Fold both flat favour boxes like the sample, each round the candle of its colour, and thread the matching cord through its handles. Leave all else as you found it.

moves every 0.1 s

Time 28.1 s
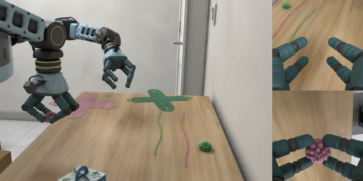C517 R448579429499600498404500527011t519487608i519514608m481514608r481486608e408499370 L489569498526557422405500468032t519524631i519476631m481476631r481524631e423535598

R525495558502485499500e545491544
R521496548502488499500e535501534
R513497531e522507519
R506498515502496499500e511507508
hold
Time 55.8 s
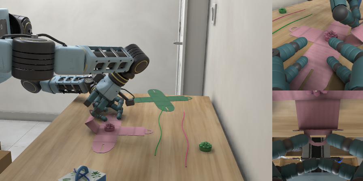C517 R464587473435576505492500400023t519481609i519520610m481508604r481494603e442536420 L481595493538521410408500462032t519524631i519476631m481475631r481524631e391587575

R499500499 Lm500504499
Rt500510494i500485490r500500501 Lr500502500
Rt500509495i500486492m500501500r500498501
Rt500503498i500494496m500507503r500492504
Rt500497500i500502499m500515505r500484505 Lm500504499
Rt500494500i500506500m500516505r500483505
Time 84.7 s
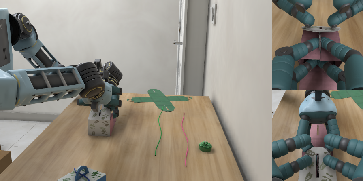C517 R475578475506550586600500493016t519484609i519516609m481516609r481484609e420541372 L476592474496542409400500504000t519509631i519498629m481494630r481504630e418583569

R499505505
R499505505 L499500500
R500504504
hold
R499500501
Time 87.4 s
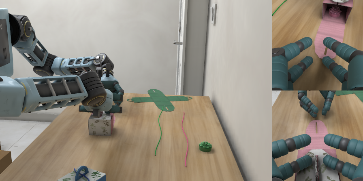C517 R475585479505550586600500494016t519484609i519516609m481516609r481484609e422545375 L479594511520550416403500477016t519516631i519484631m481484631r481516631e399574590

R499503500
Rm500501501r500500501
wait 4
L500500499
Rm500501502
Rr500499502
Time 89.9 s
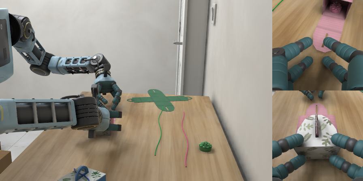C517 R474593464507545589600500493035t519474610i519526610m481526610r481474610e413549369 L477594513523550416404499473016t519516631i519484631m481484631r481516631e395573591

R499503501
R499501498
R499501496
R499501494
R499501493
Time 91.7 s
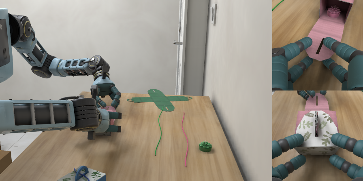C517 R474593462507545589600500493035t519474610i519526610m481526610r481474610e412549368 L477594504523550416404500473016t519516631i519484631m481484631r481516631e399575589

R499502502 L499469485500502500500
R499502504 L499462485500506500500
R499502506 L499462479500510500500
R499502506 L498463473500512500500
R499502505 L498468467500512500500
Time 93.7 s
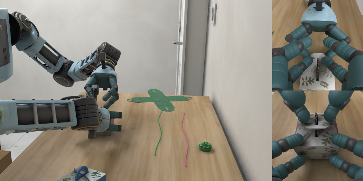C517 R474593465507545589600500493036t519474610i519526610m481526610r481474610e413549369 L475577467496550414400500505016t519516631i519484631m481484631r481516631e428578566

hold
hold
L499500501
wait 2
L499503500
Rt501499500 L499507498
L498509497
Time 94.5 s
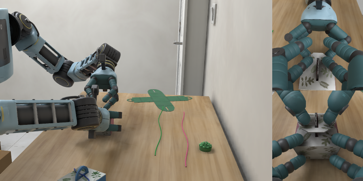C517 R474593465507545589600500493036t519474610i519526610m481526610r481474610e413549369 L474578467496550414400500504016t519516631i519484631m481484631r481516631e428578566

L499510496
Rt500499500 L499509497
Ri500501500 L499508497
L499507498r500501500
L499505499
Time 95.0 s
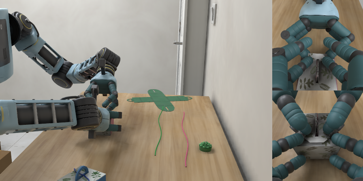C517 R474593465507545589600500493036t519474610i519526610m481526610r481474610e413549369 L474581466496550414400500504016t519516631i519484631m481484631r481516631e427579566

hold
Rt499499500 Lr500501500
L499501500
hold
Lm500499500
hold
R499499499t500493505i500506505m500504504r500496504 L499498500t500508500i500492500m500490500r500510500
R499495496t500492506i500507505 L499493501m500488500r500512500
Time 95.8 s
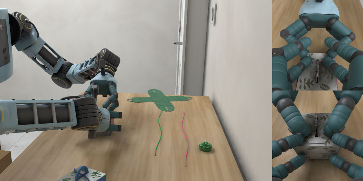C517 R474593465507545589600500493037t519473611i519527611m481526611r481474611e413549369 L474582466496550414400500504019t519518631i519483631m481483631r481517631e426579566

R498488489i500508506m500504504r500495504 L499485503m500488500r500512500
R498479480t500495503 L499475507m500496500r500509500
R503472472t500499500i500501500r500499500 L501474511m500501500r500502500
R512469470t500502499i500498499 L503480514500498500500r500497500
R523470468500503501500t500502498i500497498 L505489516501496500500
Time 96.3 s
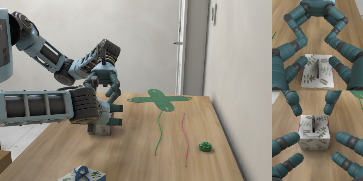C517 R476584455507545589600500492047t518468615i519532615m481531615r481470614e409546365 L475574469497550414400500503032t519524631i519476631m481475631r481527631e428577568

R534471464500507501500t500502499 L508495519501494501500
R540474459499515502500 L509497521502493501500
R543482455498525502500 L509497522502493500500
R544488454497534503500 L509496522502492500500
R545494453497539504500 L509496522502492500500
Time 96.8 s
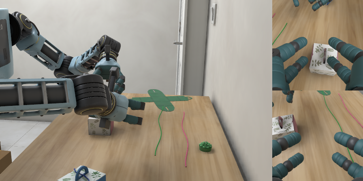C517 R492576439526548584595503469045t518470615i519530614m481531615r481470614e407541363 L479572477504552415400499494032t519524631i519476631m481475631r481525631e427575573

R546496453496542504500 L509496522502492500500
R546497453496543504500 L510497522502493500500e494497509
R547497454496543504500 L510497522502493500500
R546496454497543503500 L510497522501492500500
R547496455497543503500 L509496522501492500500
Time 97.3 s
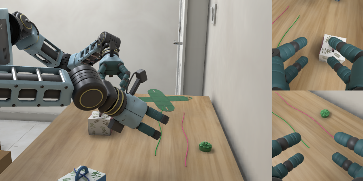C517 R514575417567556549556505417044t518470615i519530614m481531615r481470614e407533361 L484571487515554417402500482032t519524631i519476631m481475631r481525631e424573578

R547495455496543503500e523474514 L509497522502492500500
R548494455496542503500e532481521 L509496522502493500500
R549493454495543503500 L509496522502493500500
R546494457496541502500 L509496521502493500500
R539495463496536502500 L507497518501494501500
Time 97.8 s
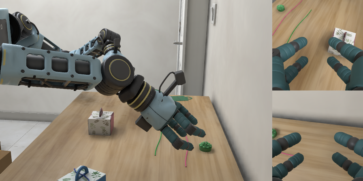C517 R534574397579561502501503400044t518470615i519530614m481531615r481470614e418526369 L488570496523557421404500472032t519524631i519476631m481475631r481525631e421570583

R528497474497527501500 L505498513501495500500
R515498486
hold
hold
L499499500
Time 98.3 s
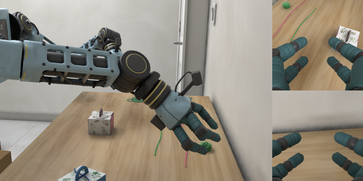C517 R540573392578562487483500401044t518470615i519530614m481531615r481470614e425526376 L489569498526557422405500469032t519524631i519476631m481475631r481525631e420569584

R499500500
B500501500
B500507500
B500520500
B499534500
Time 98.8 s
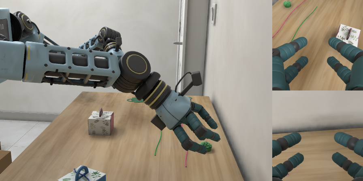C517 R541574395578562487483501402044t518470615i519530614m481531615r481470614e425526379 L490569502526558422405500469032t519524631i519476631m481476631r481525631e421569588

B499546500
B499555501
B499559501
B498559500
B499555500
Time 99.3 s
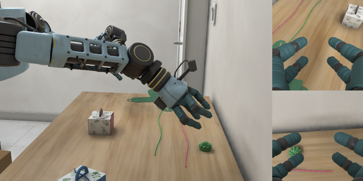C517 R544573424578562487483500401044t518470615i519530614m481531615r481470614e428526407 L493570530526557422405500469032t519524631i519476631m481476631r481525631e423569616

B499547500
B499536500
B499523500
hold
hold
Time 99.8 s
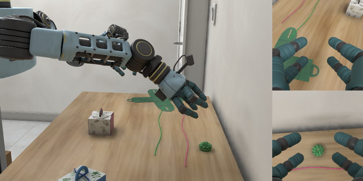C517 R545573440578562486483500401044t518470615i519530614m481531615r481470614e430526424 L494569547526557422405500469032t519524631i519476631m481476631r481525631e425569632

R499502497 B500500500
R504508499500500501500
R509516503500500502500
R514526501500500503500
R517534498501500503500
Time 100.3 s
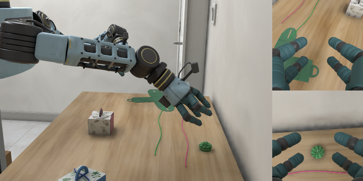C517 R548579440576564487483500401044t518470615i519530614m481531615r481470614e433529427 L494569547526557422405500468032t519524631i519476631m481476631r481525631e425569632

R517539496501500503500
R516540497501500503500
R511536498500500502500
R507530500
R503523500
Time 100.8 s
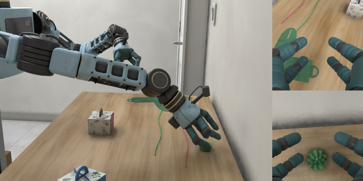C517 R554595439574567488483500401044t518470615i519530614m481531615r481470614e439537438 L494569546526557422405500469032t519524631i519476631m481476631r481525631e425569632

R501517500500500500500
R500510500
hold
hold
R498500500
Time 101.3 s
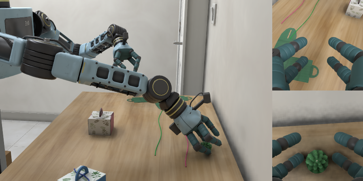C517 R555598439573567488483500401044t518470615i519530614m481531615r481470614e440540441 L494569546526557422405500469032t519524631i519476631m481476631r481525631e425569632

hold
Rm500500499
R498500501t500509494i500491494m500491494r500509495
R498501502500501501500i500491495
R498501503t500508496i500492496m500491496r500508496
Rt500506499i500492498m500498499r500502499
Rt500505500m500503501r500497501
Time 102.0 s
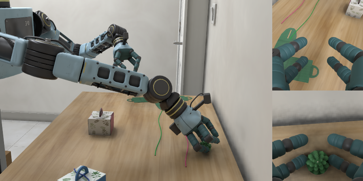C517 R555599439573567487482500402024t519480609i519521610m481524610r481476610e441541442 L494569546526557422405500469032t519524631i519476631m481476631r481525631e425569632

Rt500505500i500494500
Rt500500499i500499499m500495498r500505498
Rt500500498i500498497m500491495r500508495
Rt500500498i500498497m500492496r500508496
Rt500501499
Ri500499500
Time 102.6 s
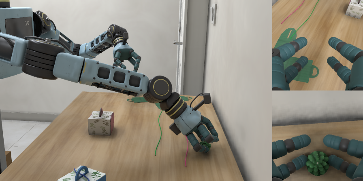C517 R555599439573567487482500402015t519484607i519515607m481523609r481477609e441541442 L494569546526557422405500469032t519524631i519476631m481476631r481525631e425569632

hold
R497498500
hold
hold
R497499499
hold
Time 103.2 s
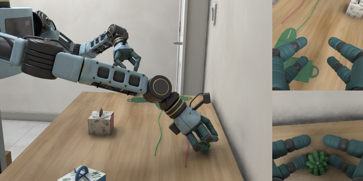C517 R555599439573567487482500402014t519484607i519515607m481523609r481477609e441540442 L494569546526557422405500469032t519524631i519476631m481476631r481525631e425569632

hold
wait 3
R497497501
R490489502
R480478504
R470467505
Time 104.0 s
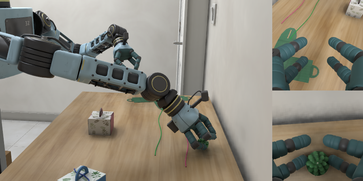C517 R553596440573567487482500402014t519484607i519515607m481523609r481477609e439538437 L494569546526557422405500469032t519524631i519476631m481476631r481525631e425569632

R464461506
R461457507500499500500
R460455508
R460455508
R462457507500500500500
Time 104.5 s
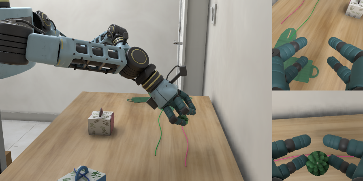C517 R539581442573567487483500401014t519484607i519515607m481523609r481477609e427527421 L494569546526557422405500469032t519524631i519476631m481476631r481525631e425569632

R473469505
hold
hold
R498498501
hold
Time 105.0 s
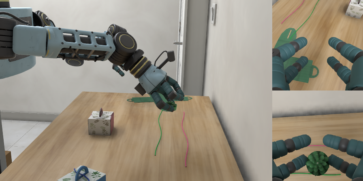C517 R531572444573567487483500401014t519484607i519515607m481523609r481477609e422524417 L494569546526557422405500469032t519524631i519476631m481476631r481525631e425569632

hold
hold
hold
hold
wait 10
B500501500
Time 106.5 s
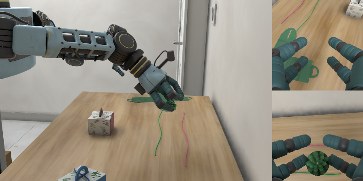C517 R531571444573567487483500401014t519484607i519515607m481523609r481477609e422524417 L494569546526557422405500469032t519524631i519476631m481476631r481525631e425569632

B500503500
B499505500
B499506500
B499507500
R499499500 B499508500
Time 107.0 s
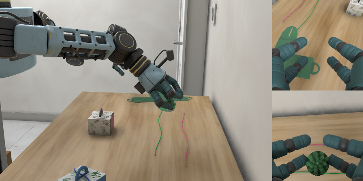C517 R531571446573567487483500401014t519484607i519515607m481523609r481477609e422524419 L494569549526557422405500469032t519524631i519476631m481476631r481525631e425569635

B498509500
B498510500
B499511500
B499511500
B498510500
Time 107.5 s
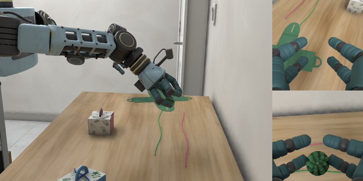C517 R531572452573567487483500401014t519484607i519515607m481523609r481477609e422524425 L494569555526557422405500469032t519524631i519476631m481476631r481525631e425569640

B498510500
B499510500
B499509500
B499508500
B499507500
